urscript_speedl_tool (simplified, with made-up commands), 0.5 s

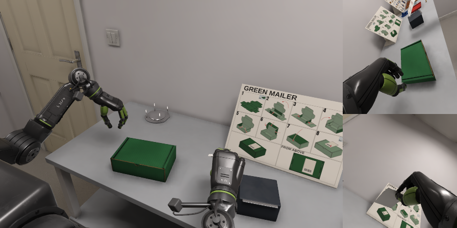R 137 444 525, 24 43 87, 12 -90 41, 0, tips 15 42 123, 17 53 125, 7 45 62, -10 43 56, -22 41 51. L -228 507 798, 0 100 0, -100 0 -6, 22, tips 15 -28 124, 21 -65 125, 4 -65 125, -12 -66 122, -27 -68 110. Base. Camera 1488, -1 50 87, 100 1 0

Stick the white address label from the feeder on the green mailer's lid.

right: speedl(in_tool([0.259, 0.045, 0.106, 0.00, -0.02, 0.00]), a=5)
right: rq_move(255)
right: set_thumb([0.000, 0.000, 0.000])
right: set_index([0.000, 0.000, 0.000])
right: set_middle([0.000, 0.000, 0.000])
right: set_ring([0.000, 0.000, 0.000])
right: set_little([0.000, 0.000, 0.000])
left: speedl(in_tool([-0.016, -0.023, 0.003, 0.00, 0.00, 0.04]), a=5)
left: rq_move(197)
left: set_thumb([0.000, 0.000, 0.000])
left: set_index([0.000, 0.000, 0.000])
left: set_middle([0.000, 0.000, 0.000])
left: set_ring([0.000, 0.000, 0.000])
left: set_little([0.000, 0.000, 0.000])
set_base([0.000, 0.000, 0.000])
